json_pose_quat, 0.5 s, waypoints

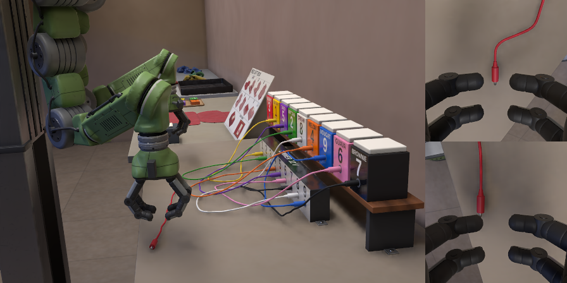R 264 -401 73, 1 1 -100, 99 -15 1, 23, tips 19 -19 131, 18 20 131, -18 20 131, -18 -20 131. L 305 262 87, 0 0 -100, -90 -44 0, 23, tips 18 20 131, 18 -20 130, -18 -20 131, -18 20 131. Base. Camera 288 -1287 447, 10 97 -24, 99 -12 -5
{"right": {"position": [0.264, -0.401, 0.073], "rotation": [0.001, 0.758, 0.652, 0.007], "gripper": 0.023, "thumb": [0.019, -0.019, 0.131], "index": [0.018, 0.020, 0.131], "middle": [-0.018, 0.020, 0.131], "ring": [-0.018, -0.020, 0.131]}, "left": {"position": [0.305, 0.262, 0.087], "rotation": [0.001, -0.849, 0.529, 0.001], "gripper": 0.023, "thumb": [0.018, 0.020, 0.131], "index": [0.018, -0.020, 0.130], "middle": [-0.018, -0.020, 0.131], "ring": [-0.018, 0.020, 0.131]}, "base": [0.000, 0.000, 0.000]}

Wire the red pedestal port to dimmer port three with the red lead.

{"right": {"position": [0.243, -0.389, 0.077], "rotation": [0.002, 0.787, 0.617, 0.002], "middle": [-0.018, 0.020, 0.130]}, "left": {"position": [0.306, 0.263, 0.087], "rotation": [-0.001, -0.847, 0.532, -0.001], "gripper": 0.024, "thumb": [0.018, 0.020, 0.130], "index": [0.018, -0.020, 0.131], "ring": [-0.018, 0.021, 0.131]}}
